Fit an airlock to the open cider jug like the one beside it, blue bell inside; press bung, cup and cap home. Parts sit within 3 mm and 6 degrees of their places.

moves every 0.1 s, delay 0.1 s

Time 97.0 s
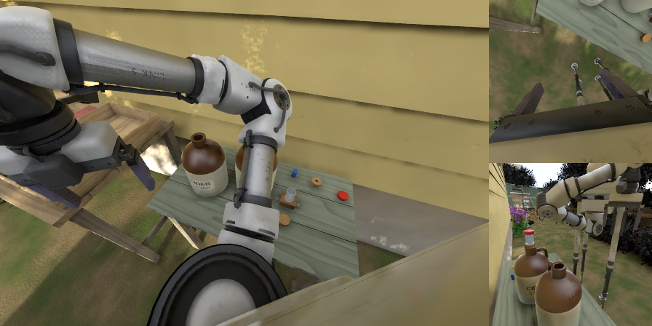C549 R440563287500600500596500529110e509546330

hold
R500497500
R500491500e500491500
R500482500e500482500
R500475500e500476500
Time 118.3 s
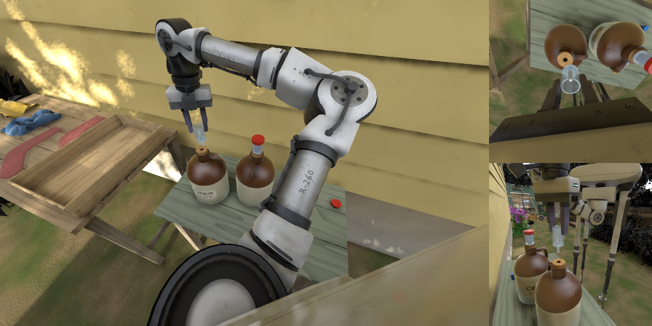C549 R461579355501600491599500513034e536538315

R499500502
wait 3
R500500500
hold
hold
R499506500
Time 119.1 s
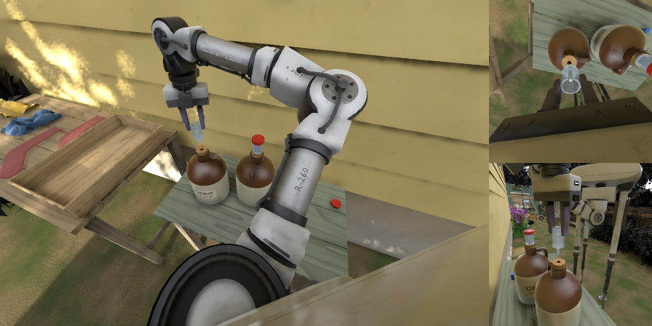C549 R459579356501600492599500513034e535538316

R499512500
R499515500
R499515500
R499514500
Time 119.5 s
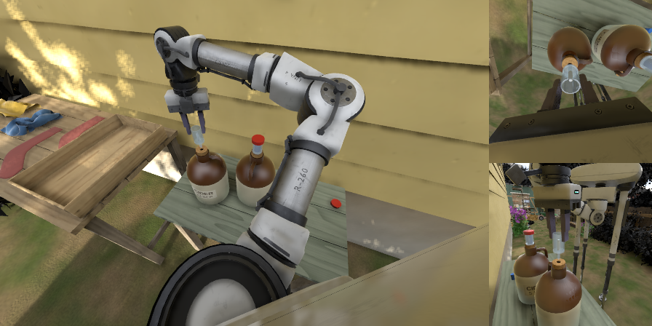C549 R459583357501600492599500513034e535539317

R500514499e501503501
R500513500e502502500
R500512500
R500510500
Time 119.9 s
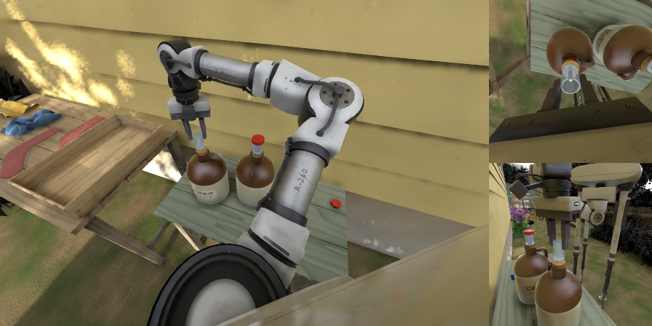C549 R458589357501600492599500513034e536541317

R500508500
R500504500
hold
hold
R500501500499500500506
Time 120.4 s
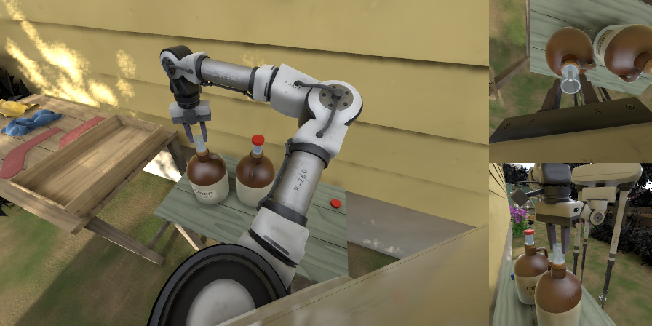C549 R458592357501600492599500513034e536543318

hold
hold
hold
R500496500501500500500
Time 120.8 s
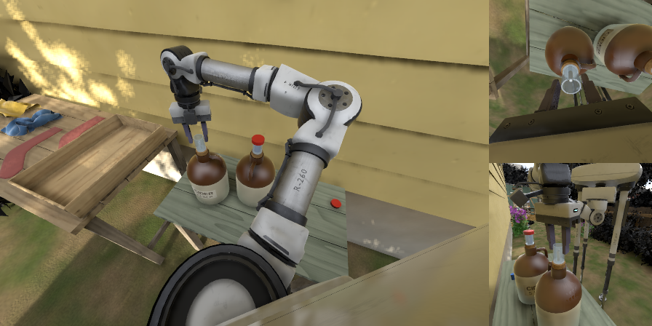C549 R459592357501600491599500513040e536543318

R500490500503500500500
R500487500505500501500
R500490500507500501500e506498495
R500494500506500501500e506504498
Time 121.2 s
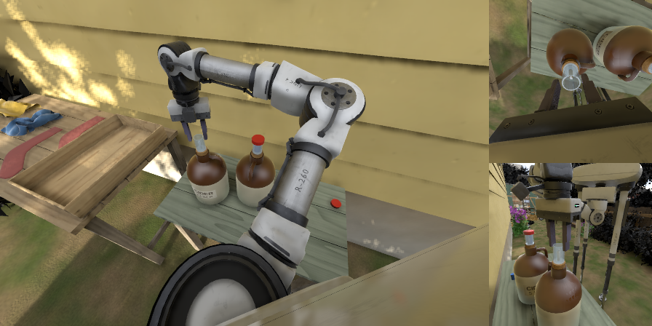C549 R458589356501600495599500513040e537541316

R500495500e503508502
R500495501501500500483e500506503
R500496501
hold
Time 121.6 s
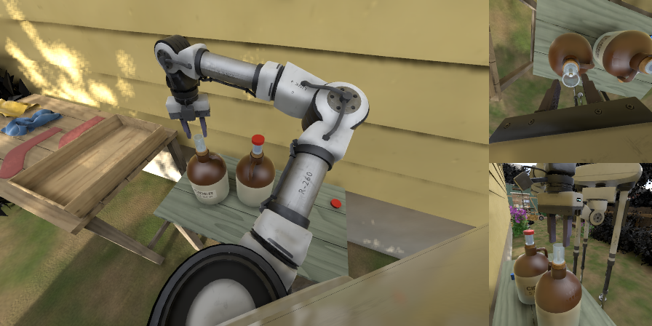C549 R459586357500600500599500513040e538543316

hold
hold
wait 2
R500504500
R500510500
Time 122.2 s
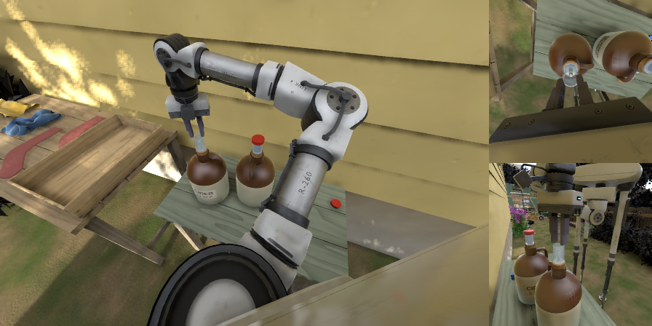C549 R459586357500600500599500513023e538543316

R500516499
R500519499
R500520500
R500520500
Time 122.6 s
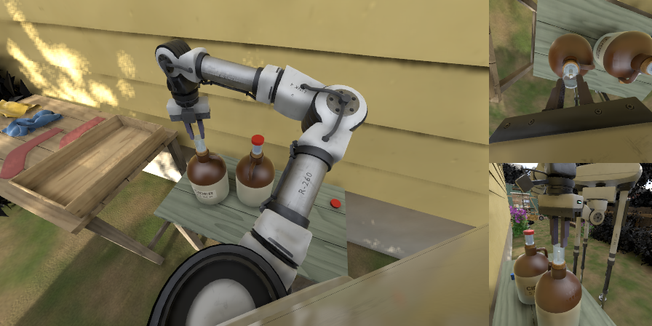C549 R458588357499600502599500513023e538544318

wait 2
R500511500
R501501501
R504493502
R510484504499500500521
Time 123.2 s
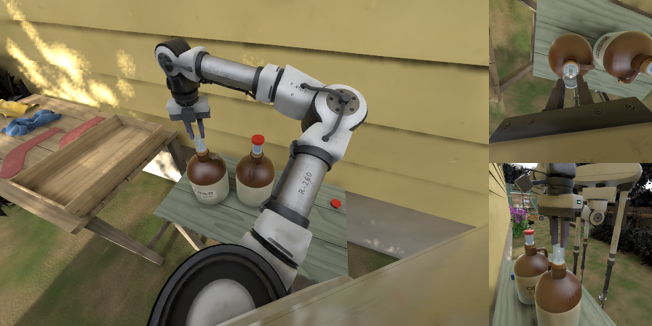C549 R459587357500600501599500513024e538544317

R525481510
R540485517
R552493520
R555497519500501500500
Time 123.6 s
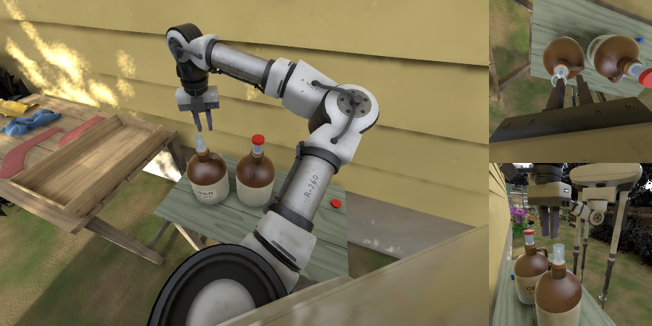C549 R471581362500600500599500513027e545544312

R556502517
R556508516500503499500
R556515514500504499500e524509480
R555519511500506500500
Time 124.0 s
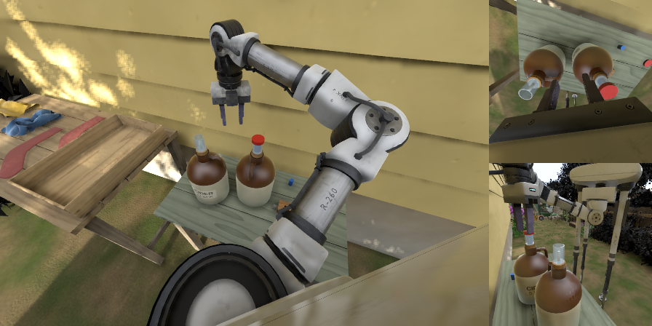C549 R491582368500600500599500511045e553547307

R553524507500507500500
R551530505500508500500
R547535503500508500500
R545539500501508499500
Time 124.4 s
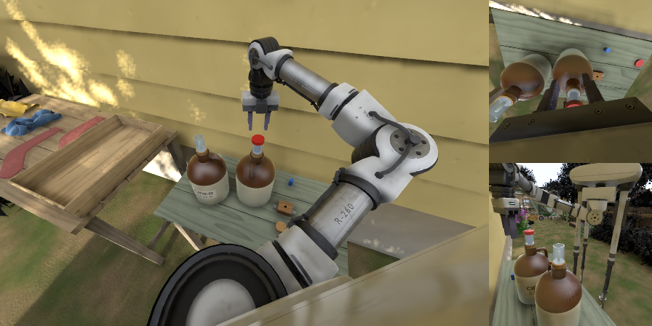C549 R513591371499600500600501502045e562553298

R541542498501508499500
R538544496500509500500
R535546495500509500500
R534548493500509500500
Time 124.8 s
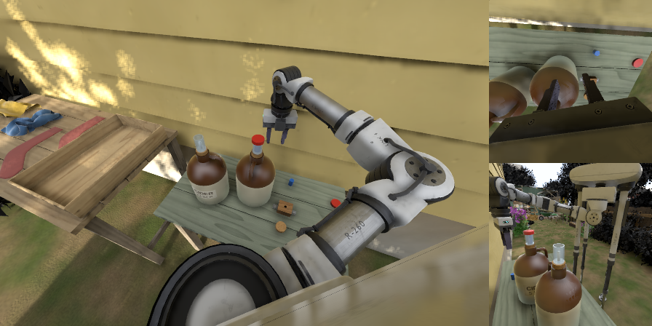C549 R530608371500600500599500490045e570562291

R531550492500508500500
R530550492501508500500
R528551492501507500500
R527550492500507500500
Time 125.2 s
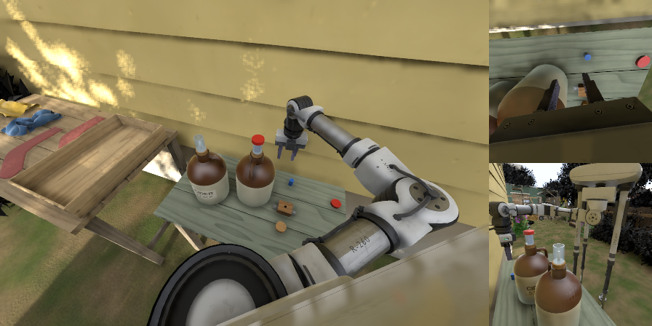C549 R544629368500600500597500478045e575572283

R524546493500506500500
R521539494500505499500
R515528495
R509518498500501500500
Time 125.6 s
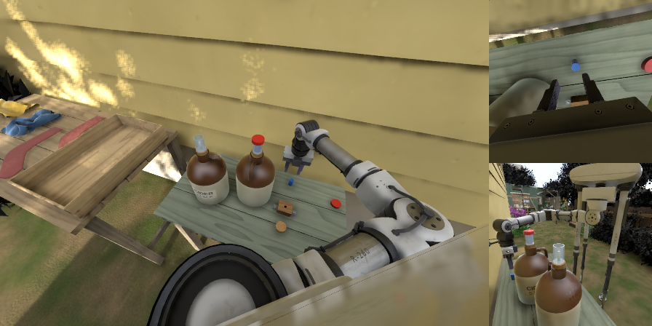C549 R554647365500600500595500469045e577581278

R504508499
hold
hold
hold
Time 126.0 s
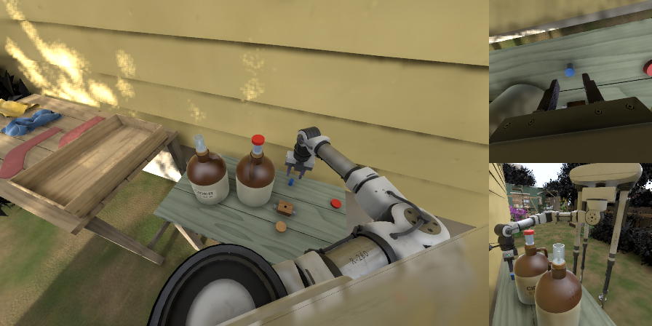C549 R557652364500600500595500468045e578584277

hold
R500508501500501500500
R499516502
R499520501
R500519501
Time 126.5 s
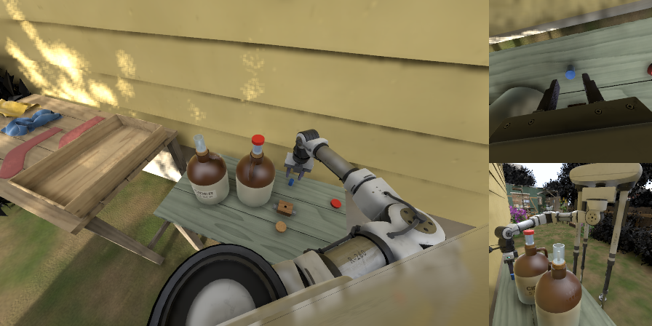C549 R557656365500600500595500467045e577585277

R500515500
R499511500500500500474
R499506500
R500503500
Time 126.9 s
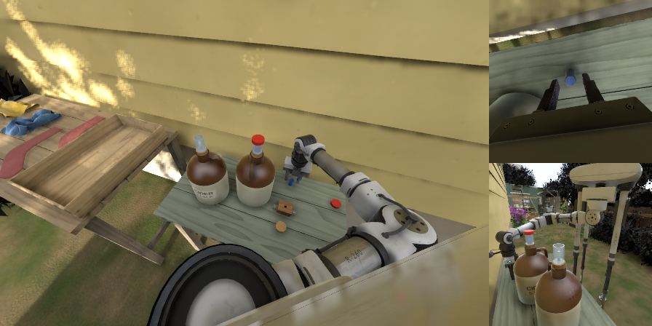C549 R557662365500600500595500467045e577588278

hold
hold
hold
hold
hold
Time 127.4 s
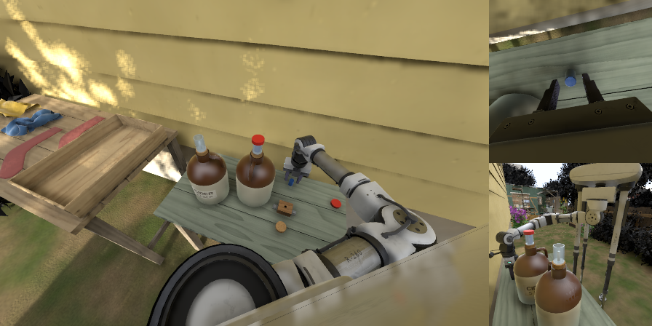C549 R557662365500600500595500467045e577588278

hold
hold
R500491501
R499480501
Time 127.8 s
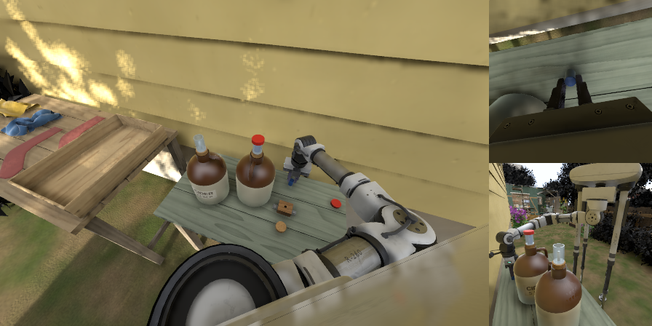C549 R557662365500600500595500467021e577588278

R496463502
R492452503e501480501
R488445505
R484446506
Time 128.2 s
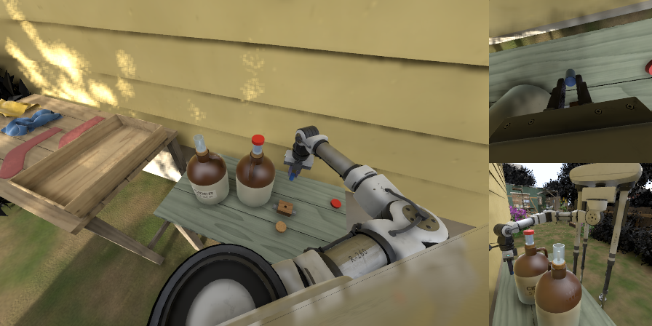C549 R554647366500600501595500467021e577580279

R479447507
R476448507500499500500
R472450507
R470452507
